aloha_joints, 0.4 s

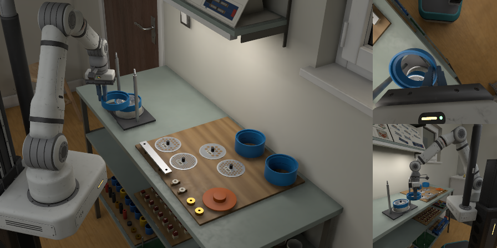R joints -94 27 106 0 47 -5, 23 511 137, 0 0 -100, -99 -17 0, 9. Torso joints 531. Base. Camera 764 -1030 1099, -20 81 -54, 97 25 0
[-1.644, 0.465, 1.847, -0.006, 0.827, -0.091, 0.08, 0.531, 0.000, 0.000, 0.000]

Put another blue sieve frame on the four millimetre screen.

[-1.622, 0.659, 1.526, 0.000, 0.949, -0.117, 0.00, 0.531, 0.000, 0.000, 0.000]
